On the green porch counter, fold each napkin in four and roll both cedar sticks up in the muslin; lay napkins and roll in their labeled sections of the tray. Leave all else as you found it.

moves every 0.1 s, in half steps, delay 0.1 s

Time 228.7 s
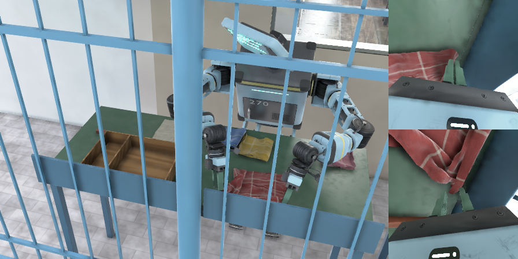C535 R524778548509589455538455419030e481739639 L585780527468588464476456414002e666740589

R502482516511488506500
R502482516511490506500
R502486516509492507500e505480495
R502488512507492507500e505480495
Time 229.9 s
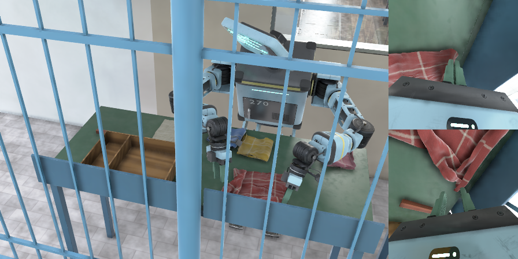C535 R526772554506595468553470421036e483733637 L584780527468588464476456414002e666740589

R523500533511474508503
R528500536514470510500
R531500542514468510500
R533502545514466510500
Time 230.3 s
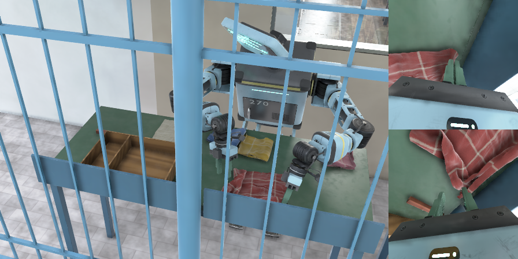C535 R531772561505597477569480431041e484732637 L584780527468588464476456414002e666740589

R535502545513466508504
R537506545515466506500
R539510542515468506500e513494492
R539516540513470506500
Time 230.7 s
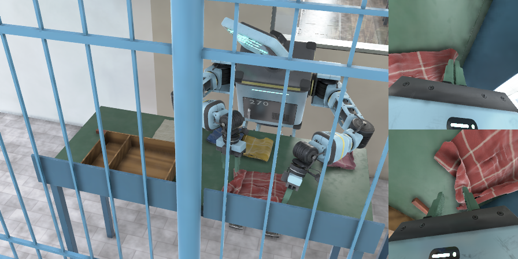C535 R538772571504599488585490449045e486731635 L585780527468588464476456414002e666740589

R536516537513472504504
R534518535513474504500
R529514530509478503500
R517508520504486501500
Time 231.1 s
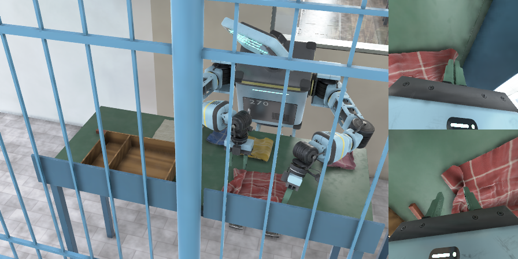C535 R546776579501600498595498468049e489732633 L584780527468588464476456414002e666740589

hold
R500502500502500500500
hold
hold
